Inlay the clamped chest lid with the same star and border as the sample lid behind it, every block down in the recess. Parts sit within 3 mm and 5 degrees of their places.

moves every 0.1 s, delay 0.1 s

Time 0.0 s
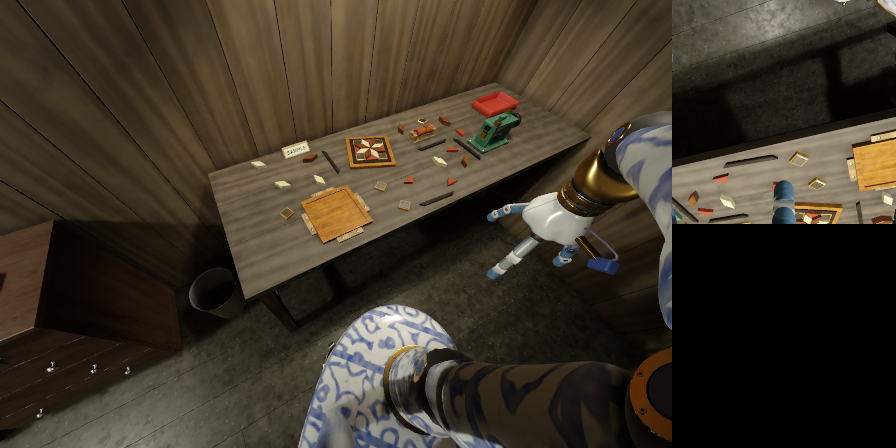C557 R587608304499600500406499534142t500418647i571541647m429541647e540530240

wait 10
R500497500
R500490500e500491500
R500482500e500482500
R500476500e500477500
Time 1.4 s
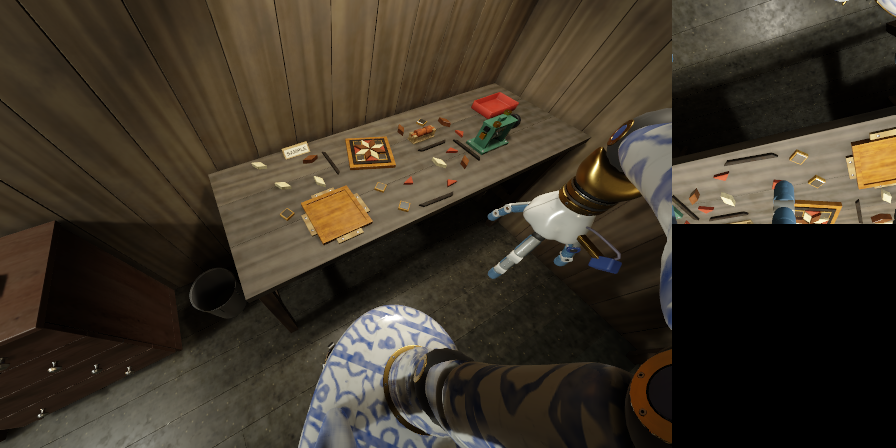C557 R587608304499600500406499534142t500418647i571541647m429541647e540530240

R500474500e500478500
R500476500e500479500
R500479500e500479500
R500482500e500479500
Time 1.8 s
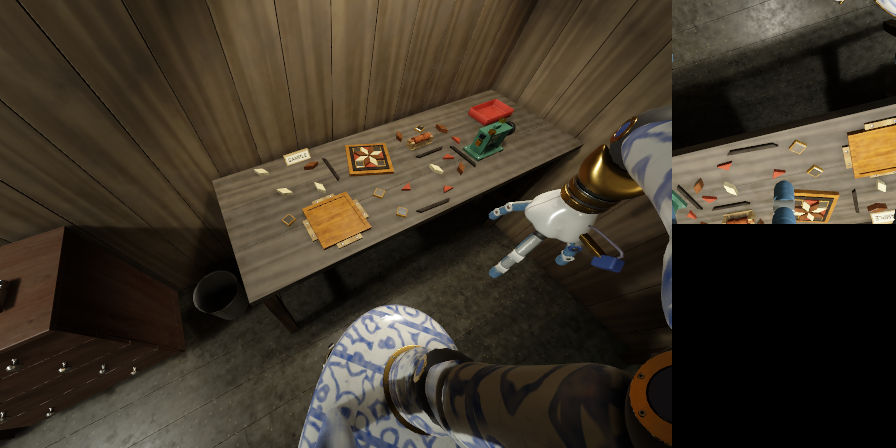C557 R587607304499600500406499534142t500418647i571541647m429541647e540530240

R500488500e501482501
R500496500
hold
hold
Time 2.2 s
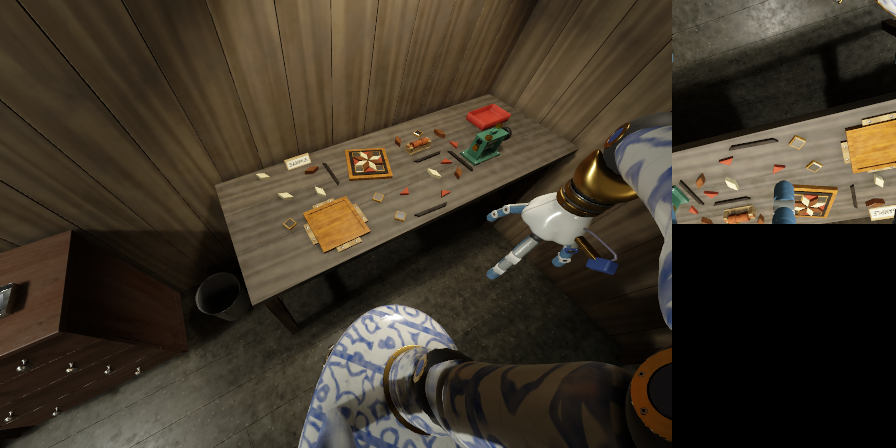C557 R587609304499600500406499534142t500418647i571541647m429541647e540530240

hold
hold
B501498502
B505494508
B511487517
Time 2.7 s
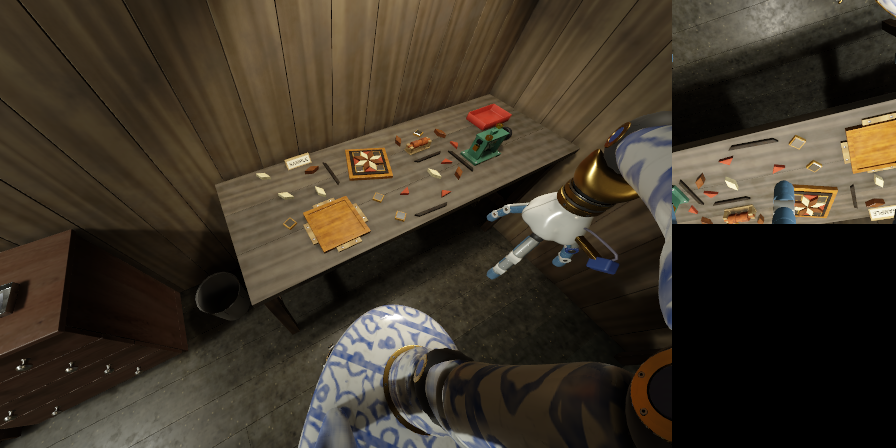C557 R587608304499600500406499534142t500418647i571541647m429541647e540530240

B518480527
B523473535
B528467543
B533462550
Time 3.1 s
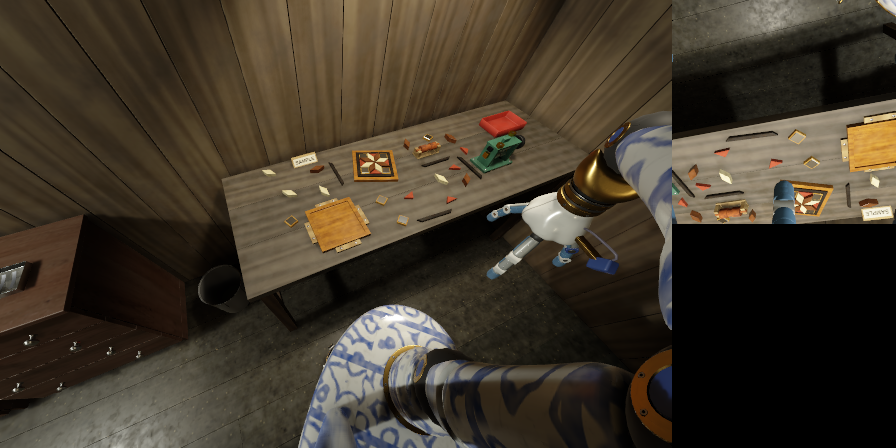C557 R587608304499600500406499534142t500418647i571541647m429541647e540530240

B538458557
B542454562
B545451566
B547449570
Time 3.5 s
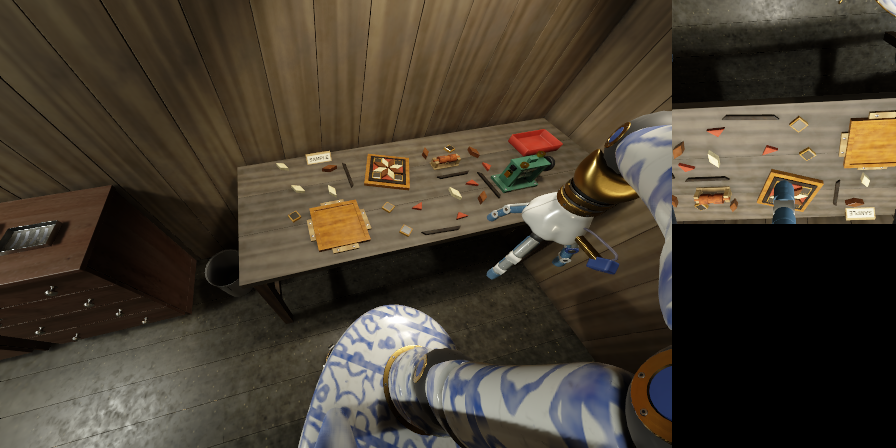C557 R587608304499600500406499534142t500418647i571541647m429541647e540530240

B548448571
B548448572
B548448571
B547449569
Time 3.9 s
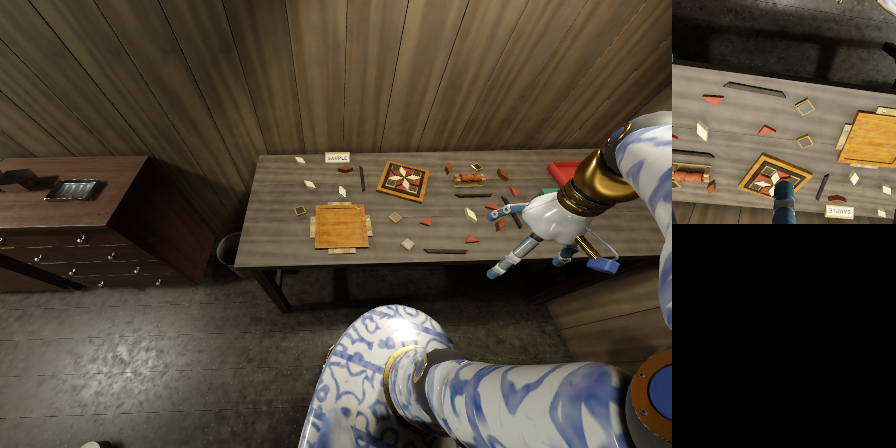C557 R587608304499600500406499534142t500418647i571541647m429541647e540530240

B545451566
B542454562
B538458557
B533463550
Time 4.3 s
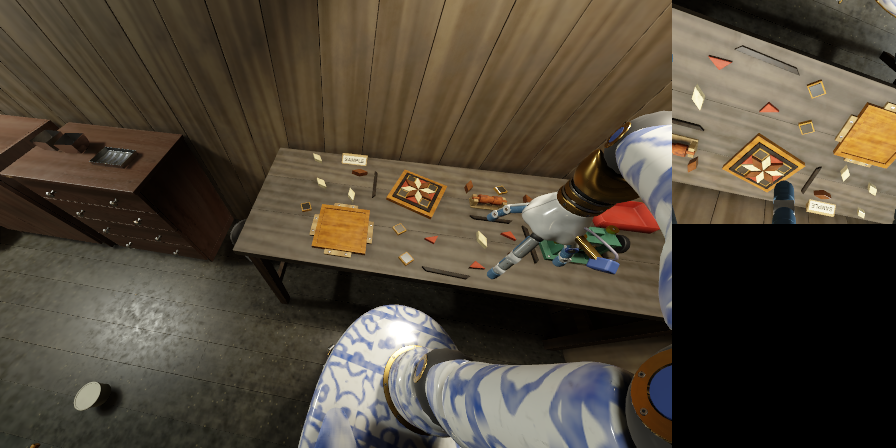C557 R587609304499600500406499534142t500418647i571541647m429541647e540530240

B528468543
B522474535
B517480526
B511487517
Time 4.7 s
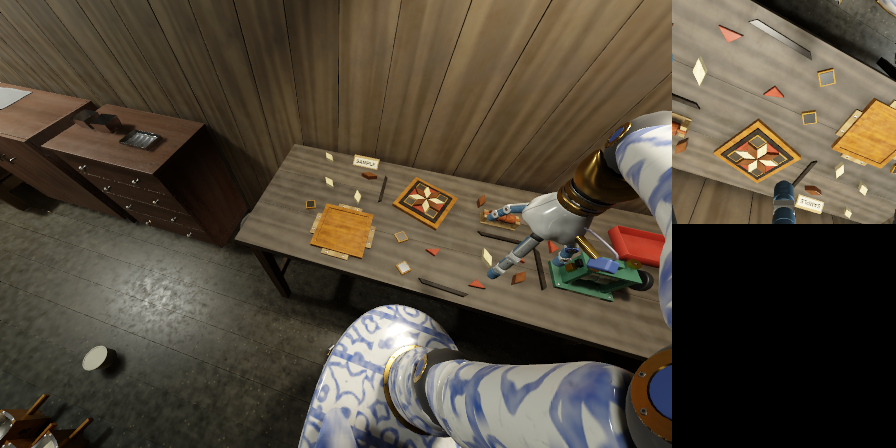C557 R587609304499600500406499534142t500418647i571541647m429541647e540530240

B505493508
hold
hold
hold
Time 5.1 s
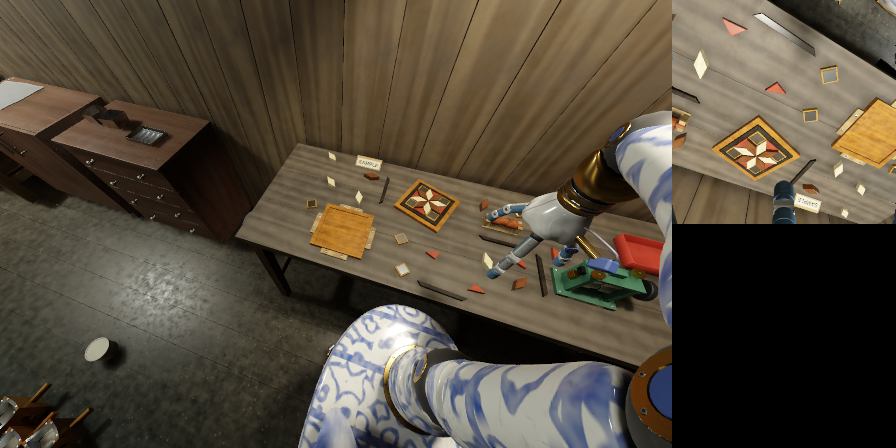C557 R587608304499600500406499534142t500418647i571541647m429541647e540530240

hold
hold
R499512502500505500500t500502500i499499500m501499500
R497525504500510499500t500507500i494497500m506497500
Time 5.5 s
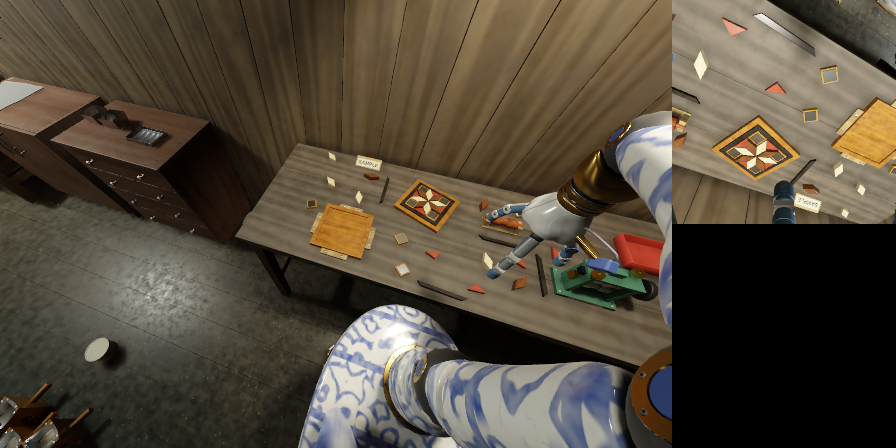C557 R587610304499600500407499537142t500419647i570541647m430541647e540530240

R496533506500514499500t500512500i490494500m510494500
R496534506500517500500t500511500i490495500m510495500
R497534505501519500500t500509499i491495499m509495499
R497535505501520500500t500506500i491495500m509495500
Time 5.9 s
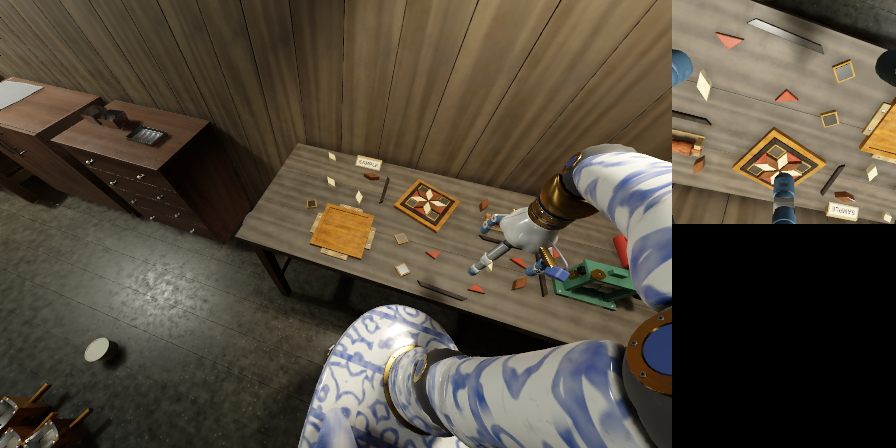C557 R586625306500600500418500558120t500432647i559534647m441534647e543530245

R496535505500522500500t500505500i491494500m509494500
R496534506500523500500t500505500i490494500m510494500
R496534506501524500500t500507500i490494500m510494500
R496534506501525500500t500508500i490494500m510494500
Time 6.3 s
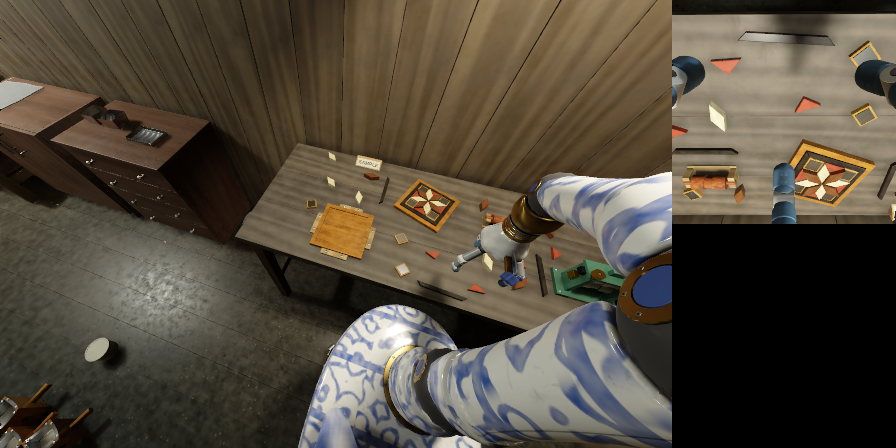C557 R584640309500600499442500582097t500439647i547527647m453527647e548530253

R496535505501525500500t500508500i490494498m510494498
R496535505500525500500t500508500i490494494m510494494
R496534506501525500500t500508500i490494490m510494490
R496535506501525500500t500508500i489494488m511494488
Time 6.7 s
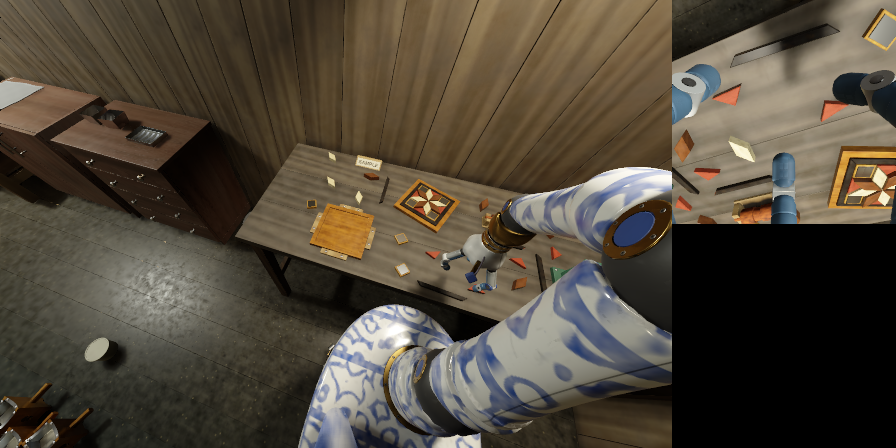C557 R582655311499600500476500597070t500449647i534519641m466519641e553532264

R497535505500524500500t500511495i490494491m510494491
R497535505500523500500t500512491i491495496m509495496
R496535505501521499500t500511489i497499499m503499499
R496534505501519499500t500512491i496498500m504498500
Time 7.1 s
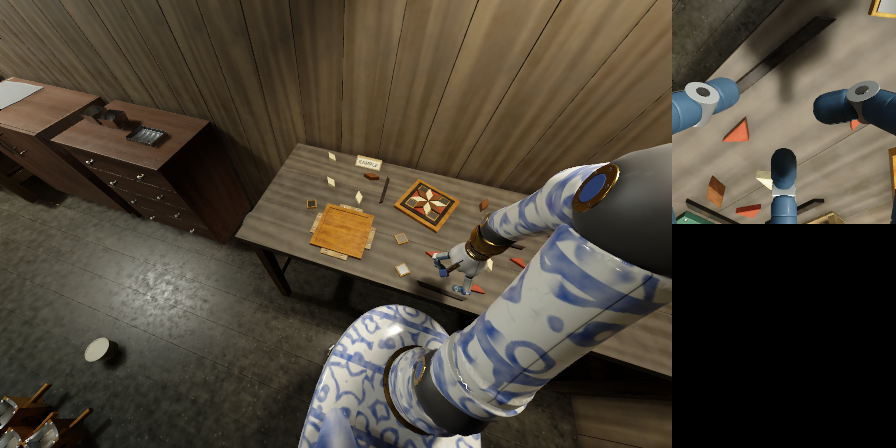C557 R581670313500600499510501599044t500464638i523514633m477514633e559538277

R496534505501518500500t500510494
R496534506501516500500t500508497
R497531505500513500500t500500501i498499499m502499499
R497526503500509500500t500495502i497498498m503498498
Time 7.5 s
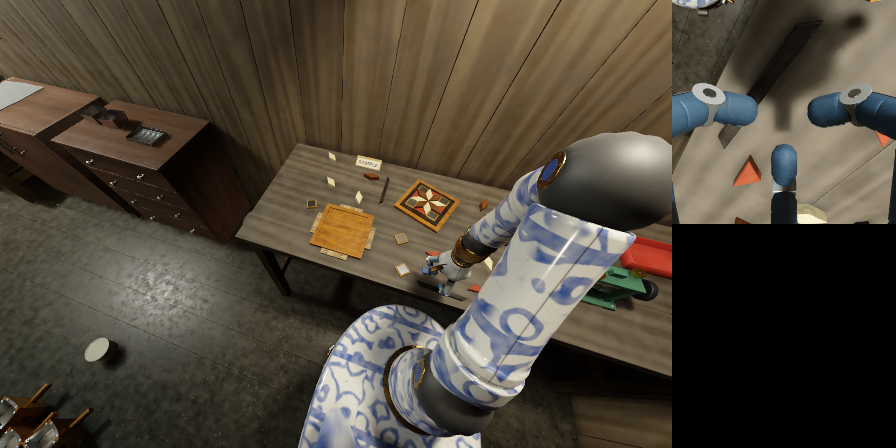C557 R579684315500600499533501594034t500474633i521512633m479512633e563546290

R498515502t500497500i500500499m500500499
R499505501501501500500t500504498i501500500m499500500
R500499500
hold
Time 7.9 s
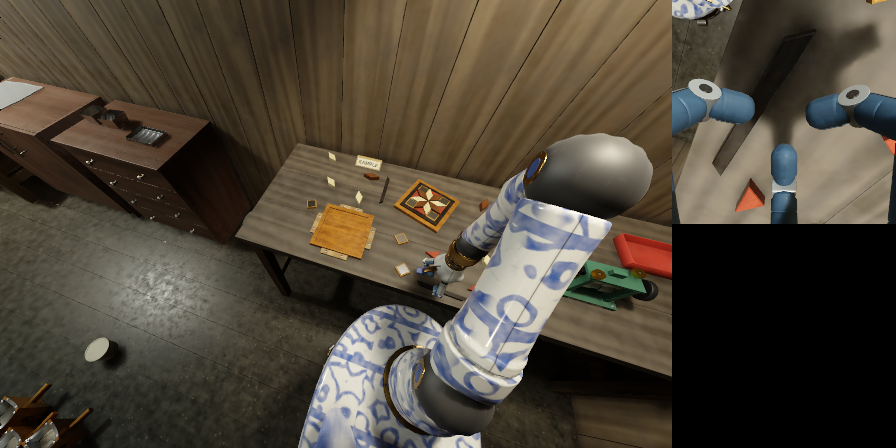C557 R579688316500600500537500593033t500474633i521512632m479512632e564548293

R501500499t500502500
R503503497
R506507494500501500500
R509510491
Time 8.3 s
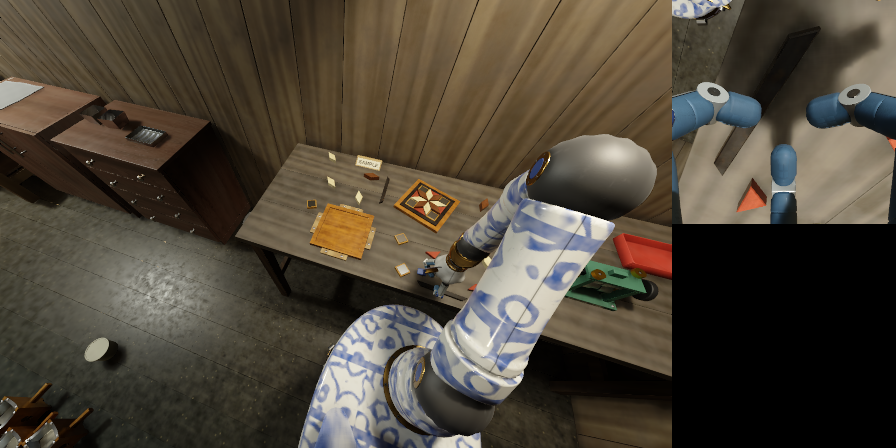C557 R580690314500600500537500593032t500476633i521512632m479512632e566549294

R510511490500501500500
R508511492
R505511494
R503509497
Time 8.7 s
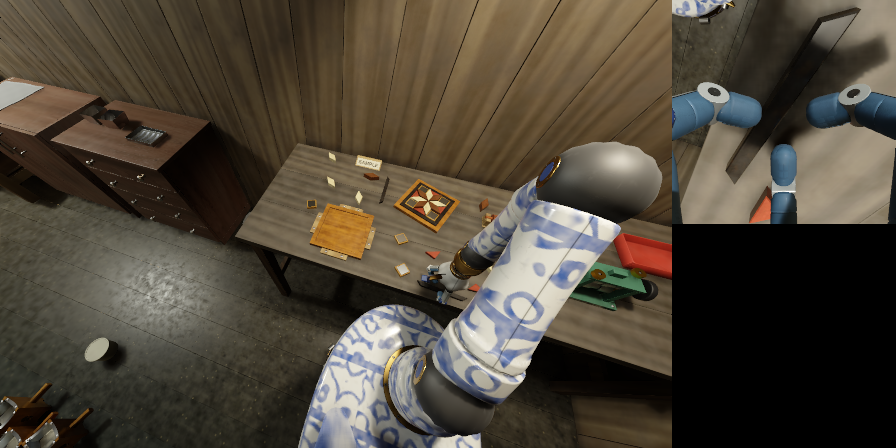C557 R583694311500600500538500592032t500476633i521512632m479512632e572553295

R501506499
R500503500
hold
hold
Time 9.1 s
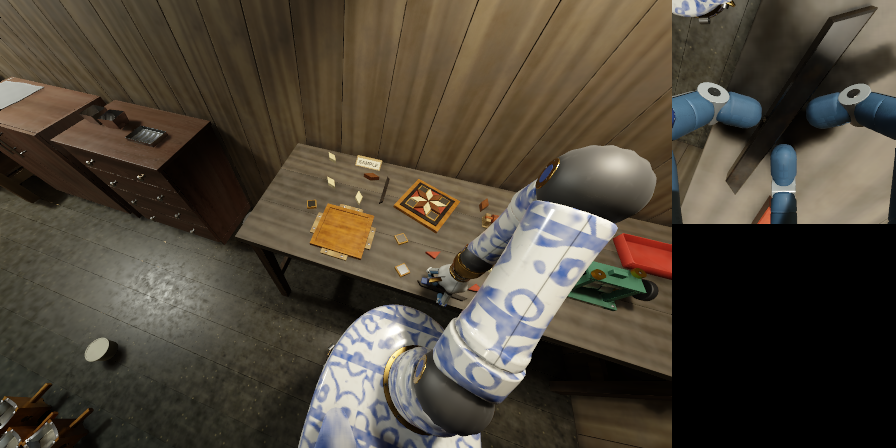C557 R584696311500600500538500592032t500476633i521512632m479512632e573554296

Rt500502500i498499501m502499501
Rt500508500i493496501m507496501
Rt500506500i494497500m506497500
Rt500502499i497499498m503499498
Rt500499500i498499500m502499500
Rt500498500i496497500m504498500
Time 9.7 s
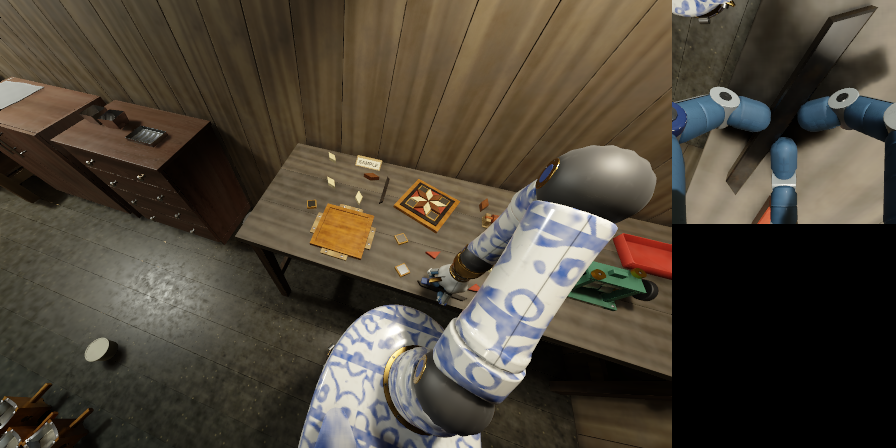C557 R583696311500600500538500592021t500481632i515509632m484509632e573554296

Ri497498501
Rt500501500i499500500m500499500
Rt500504499i498499498m502499498
hold
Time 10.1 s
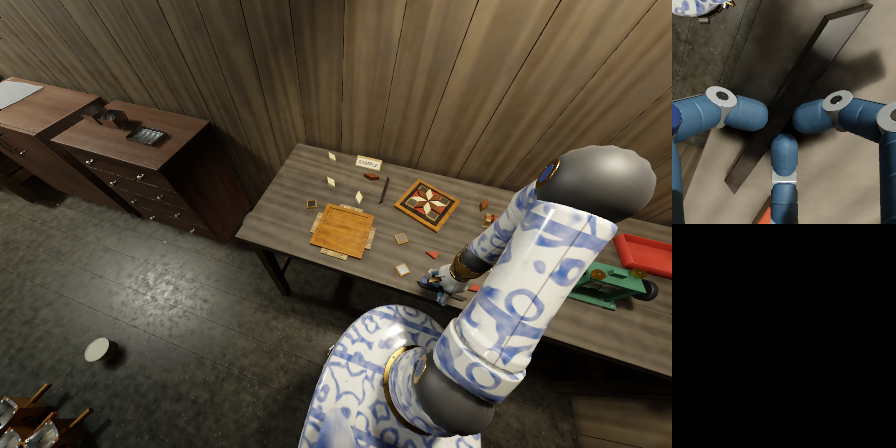C557 R583696311500600500538500592017t500481632i513508632m487508632e573554296

hold
Rm501498499
R500499500i499498499
R500497500
R500494500
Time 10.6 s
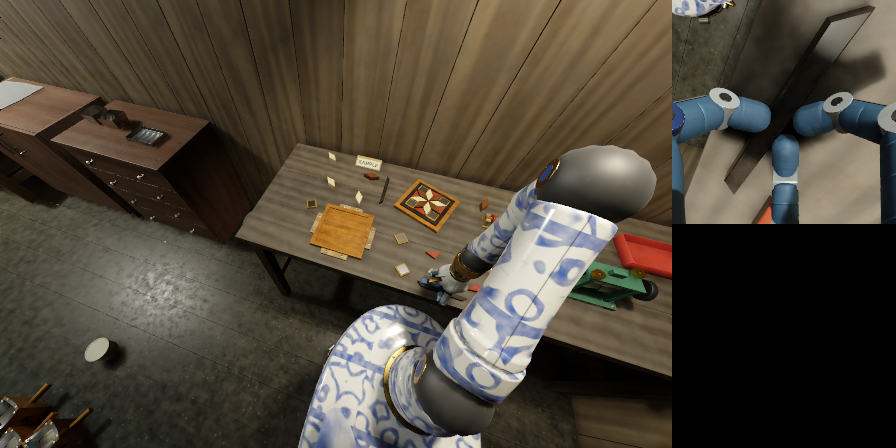C557 R583696311500600500538500592015t500482632i512508632m488508632e573553296

R500489500
R500486500
R500490500
hold
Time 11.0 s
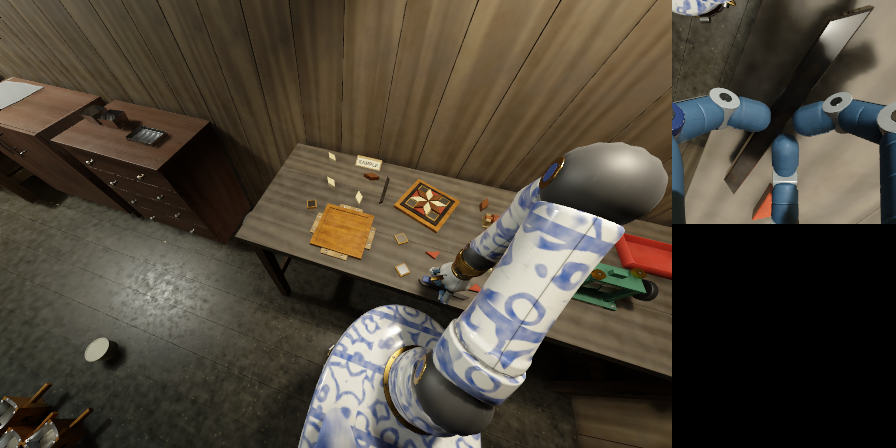C557 R584691311500600500538500592015t500482633i512508632m488508632e570550293

hold
hold
R494488505
R487478512
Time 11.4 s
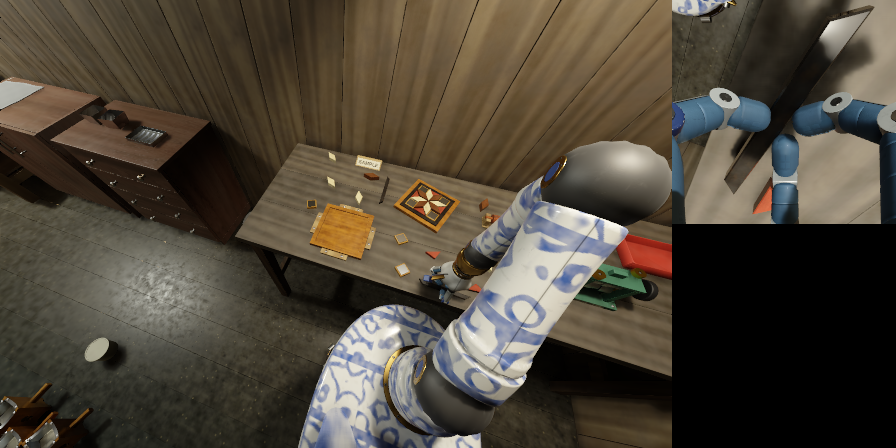C557 R583691311500600500538500592015t500482633i512508632m488508632e568549292

R472480525
R459489538
R451495546500499500500
R450498546500498501500
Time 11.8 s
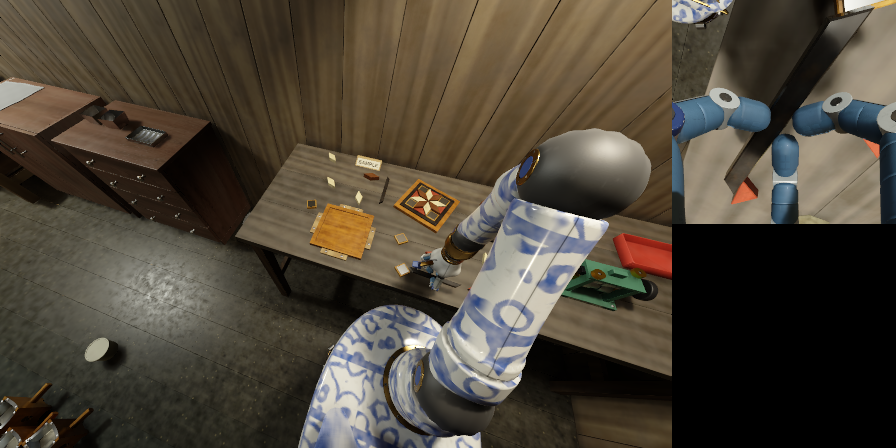C557 R570684323500600500538500592015t500482633i512508632m488508632e553547295

R450499546500498501500
R450499547
R449499547501499500500
R450499546501498500500
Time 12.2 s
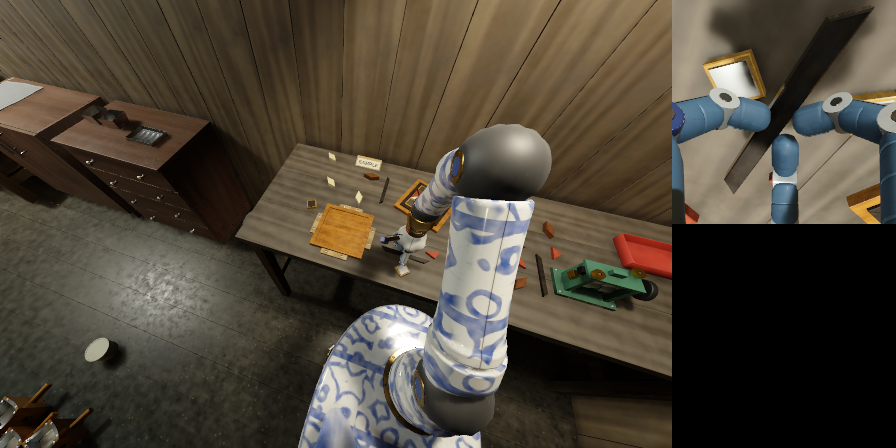C557 R549683343500600499536501593015t500482633i512508632m488508632e539552302

R450499546
R450499546501498501500
R451499546501498501500
R451499545
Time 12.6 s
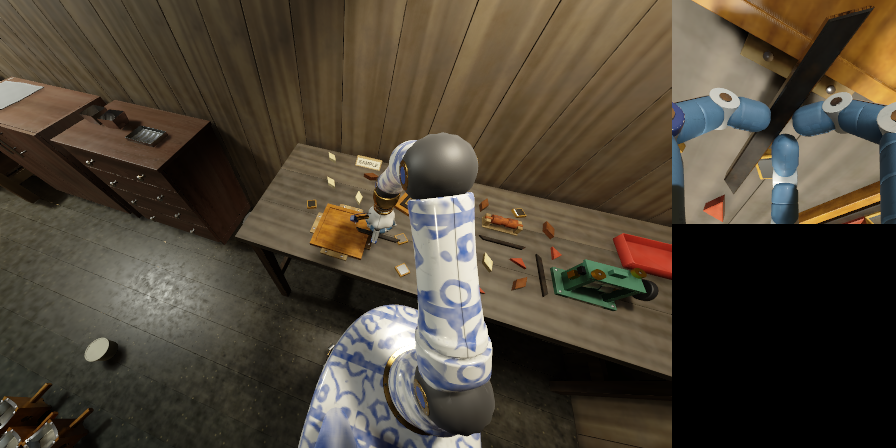C557 R527683363500600499534501594015t500482633i512508632m488508632e527561309

R454501542501499500500
R459505538t500503498i500498500m500498500
R472512527
R486516515
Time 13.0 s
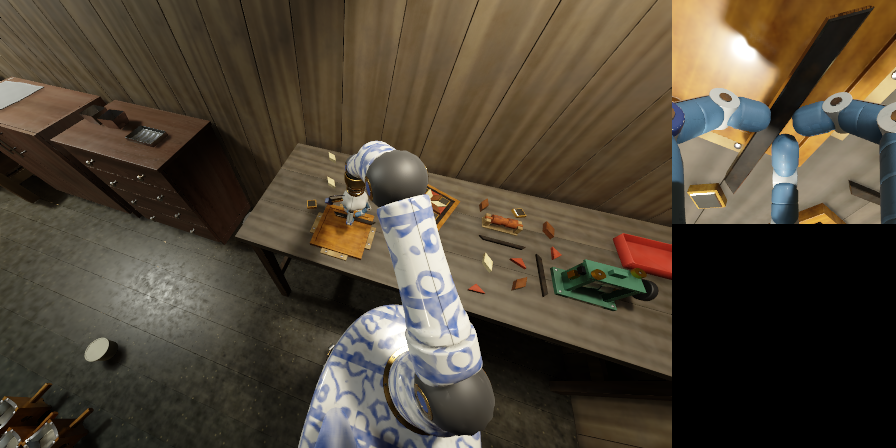C557 R509684379500600499533501595015t500482632i512508632m488508632e519575316

R495511506
R499504502
hold
hold
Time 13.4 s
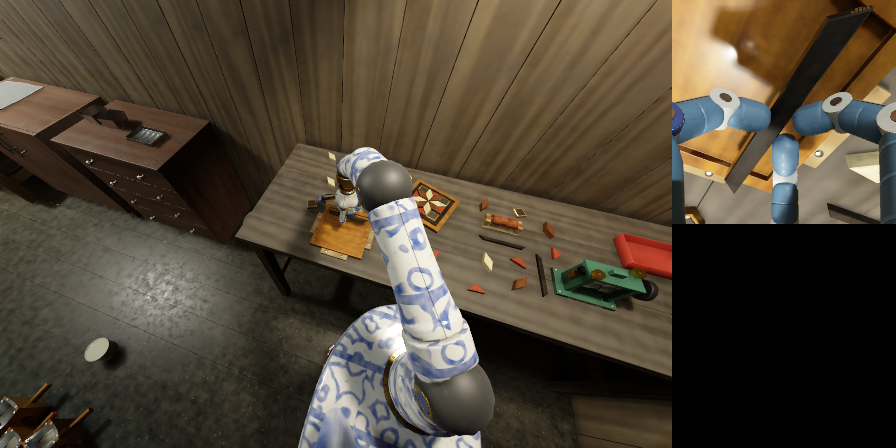C557 R506688382500600500533500595015t500482632i512508632m488508632e518578317

hold
R501499500500499500500
hold
hold
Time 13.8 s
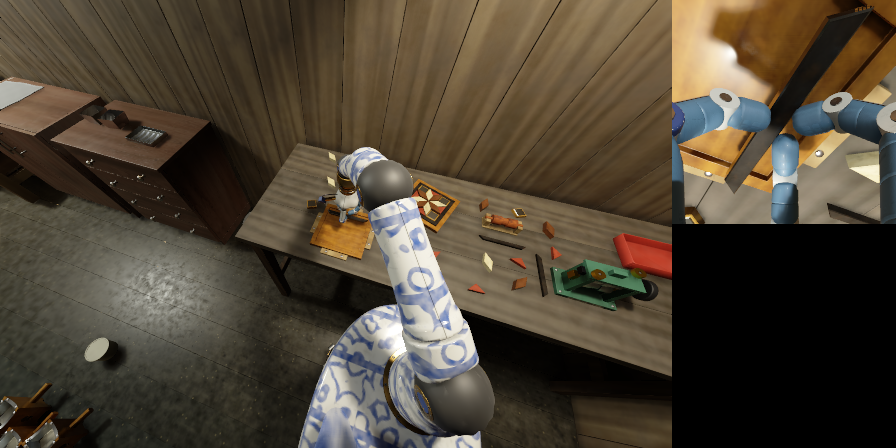C557 R506688382500600500532500595015t500482632i512508632m488508632e518577317

hold
R503502510500501501500
R505504519
R504507517501501501500
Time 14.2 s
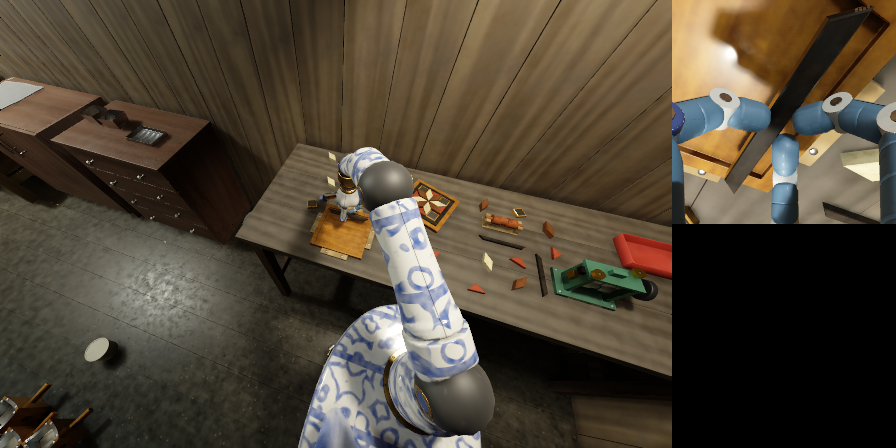C557 R507689386499600500532501595015t500482632i512508632m488508632e519581319

R502508510501501502500
R501506504501500503500
R501505501501500503500
R503503499
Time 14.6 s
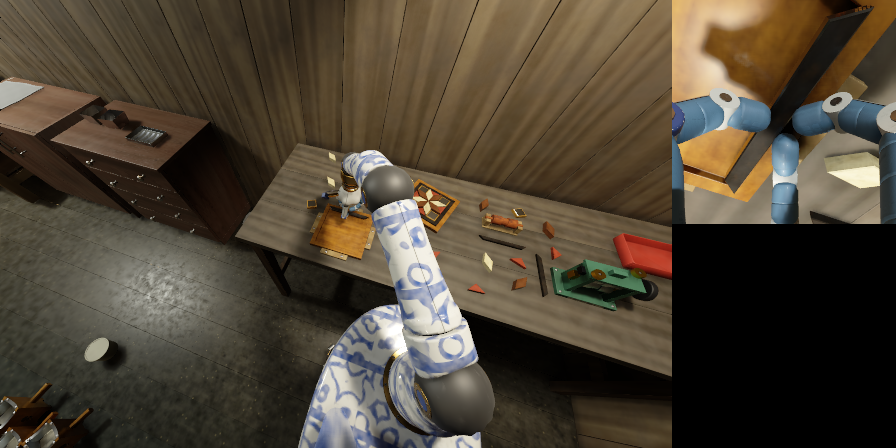C557 R508692389496600501533501594015t500482632i512508632m488508632e521584321

R505502499
R504502500500500498500
R501502500499500496500
R500502501
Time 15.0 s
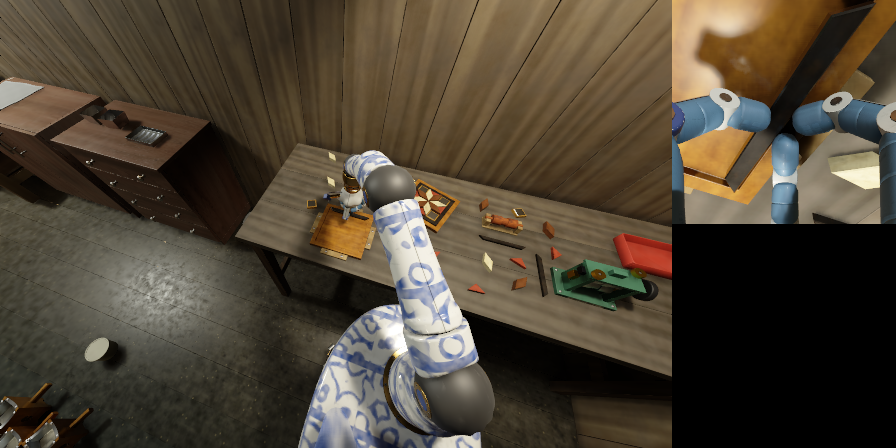C557 R509693389498600501533500594015t500482632i512508632m488508632e521585321

R500502502499500498500
hold
hold
R500500501
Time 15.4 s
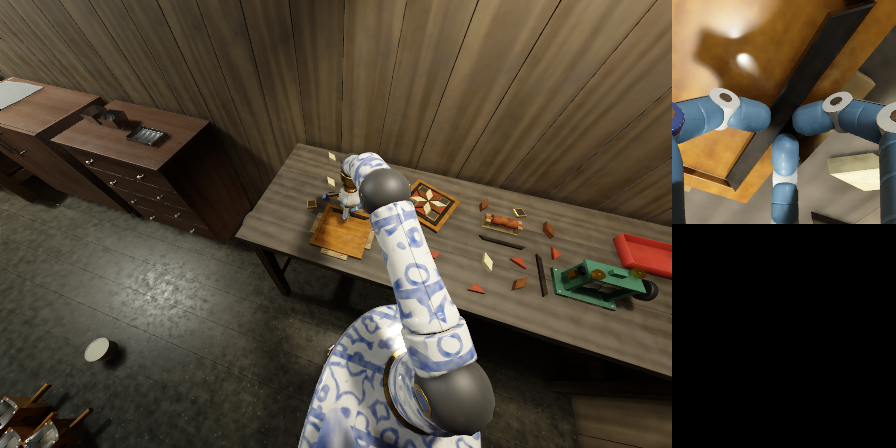C557 R509694389500600500533500594015t500482632i512508632m488508632e520586322

hold
R500500500
Rt500502499m500499500
Rt500501500i500499500
Rt500499500i501500500m499500500
Rt500498500i501501500m499501500
Ri502501500m498501500
Rt500499500i503502500m497502500
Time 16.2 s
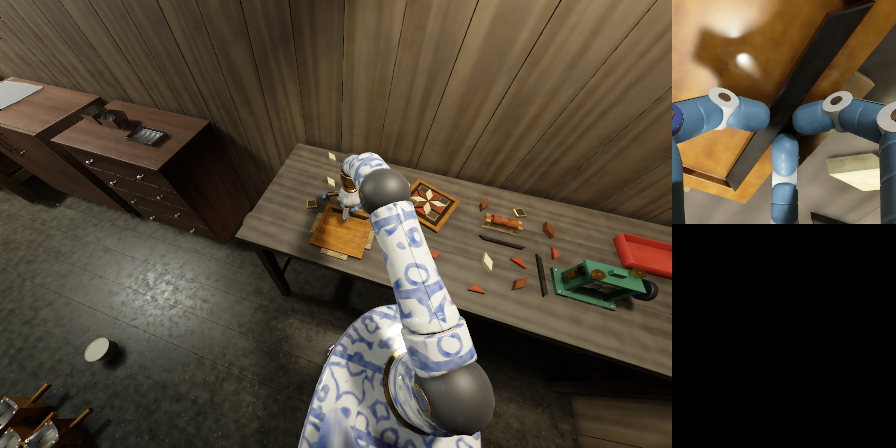C557 R509694389500600500533500594018t500480632i513508632m487508632e520587322

R500499500t500501500i503501500
R500495500
R502490500t500499500i503501500m497501500
R509484498t500495500i505503500m494503500
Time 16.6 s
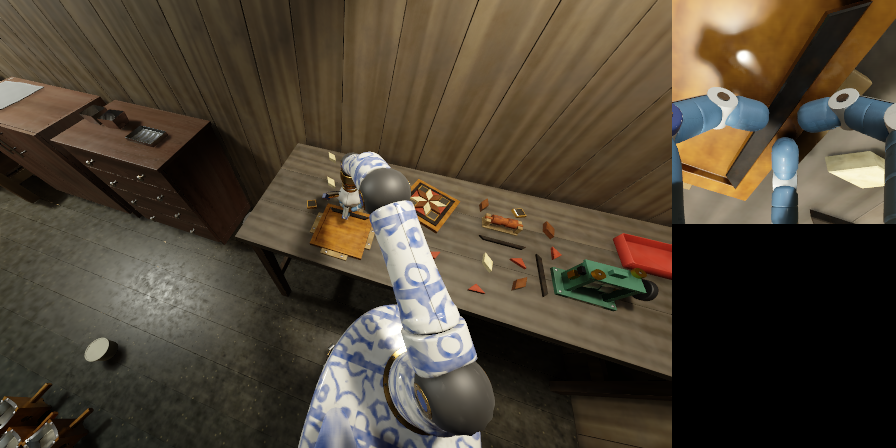C557 R509692389500600500533500594022t500481632i516509632m484510632e520585321

R520482495i505503500
R539484492
R555490489
R563493487
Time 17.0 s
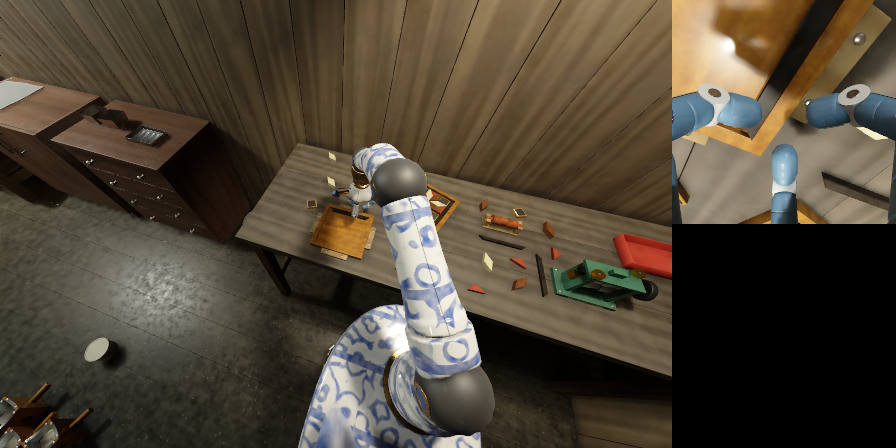C557 R524686386500600500533500594033t500476632i521512632m479513632e528576319

R565494486500499500500
R565495486e531487496
R566495486
R565495486
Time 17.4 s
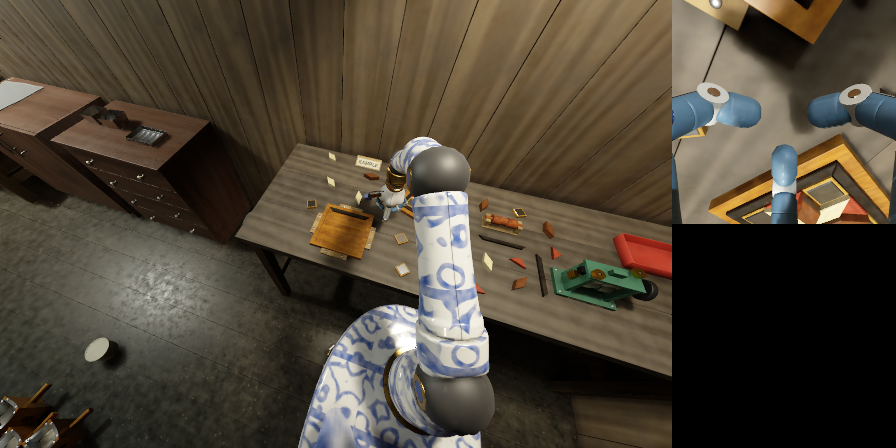C557 R552683381499600501532500595033t500476632i521512632m479513632e542570317

R566495486
R566495486499500499500
R565495486
R564495486
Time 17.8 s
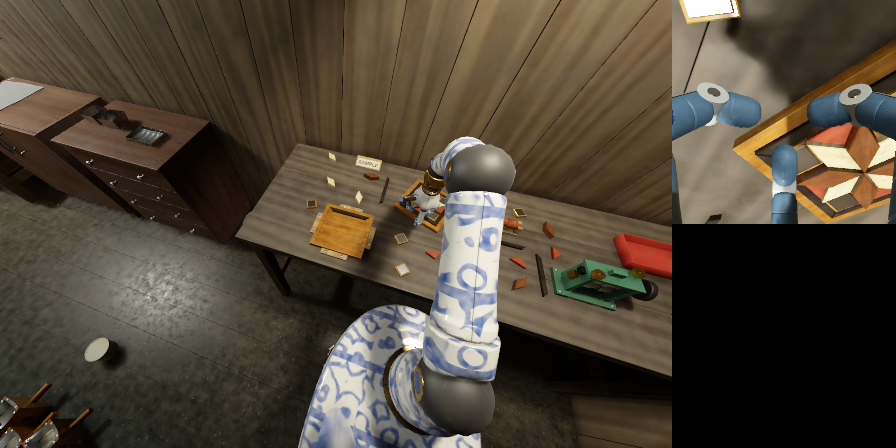C557 R580681375500600500532500595033t500476632i521512632m479513632e557568315

R565495486500499500500
R565495486
R565494487
R565494486
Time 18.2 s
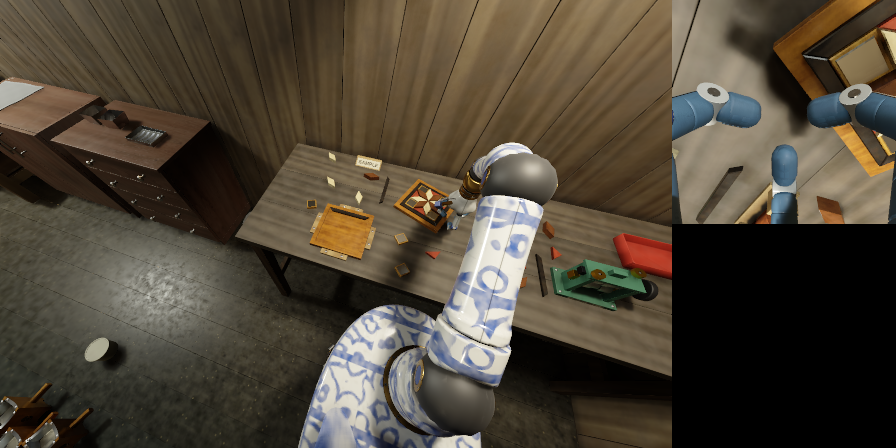C557 R607679369499600500531500595033t500476632i521512632m479513632e572571311

R564495486
R565497486
R563501486
R555512488
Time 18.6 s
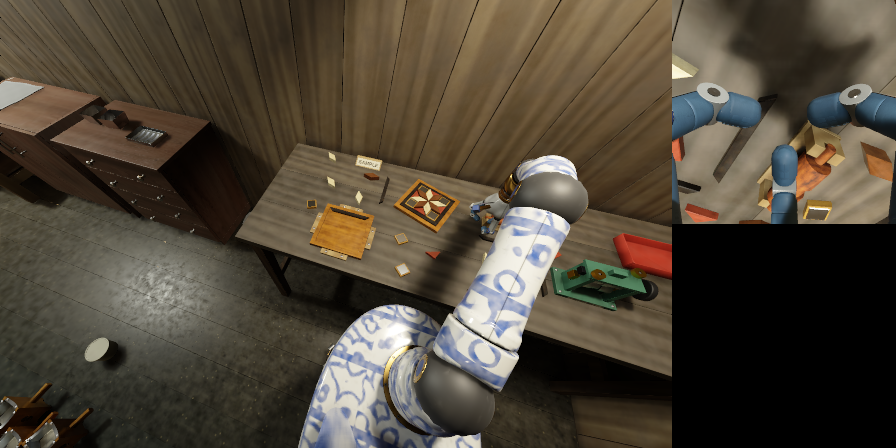C557 R634678363499600500531500595033t500476632i521512632m479513632e587580308

R543523491500500499500
R525527495
R511525498
R503515499
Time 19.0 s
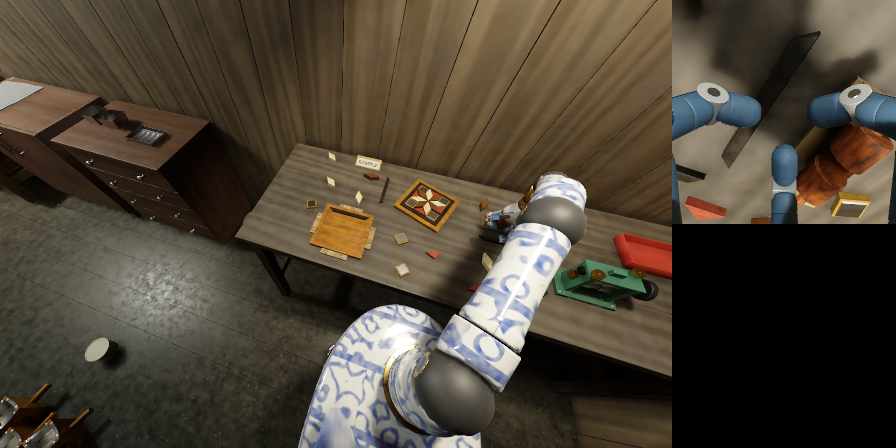C557 R647688361499600500531500595033t500476632i521512632m479513632e595593308

hold
hold
hold
hold
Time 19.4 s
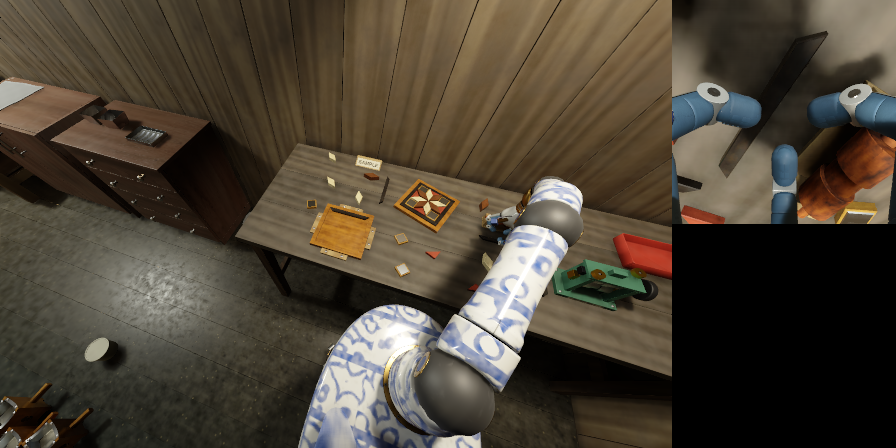C557 R647689361500600500531500595033t500476632i521512632m479513632e595593308

hold
R499500500
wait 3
R503503498
R506506496
